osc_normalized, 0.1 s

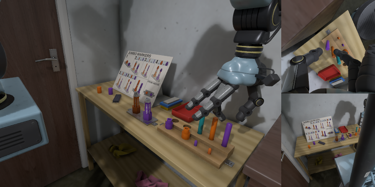R 626 -337 952, 0 0 -100, -76 65 0, 34, tips 0 -29 176, 30 122 159, 0 28 178, -30 124 157. Camera 134 -455 1179, 63 69 -36, 74 -67 1

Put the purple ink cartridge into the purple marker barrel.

[0.003, -0.001, -0.050, 0.000, 0.000, 0.000, 0.82, 0.000, 0.063, -0.019, 0.000, -0.020, 0.013, 0.000, -0.090, -0.031, 0.000, -0.021, 0.012]
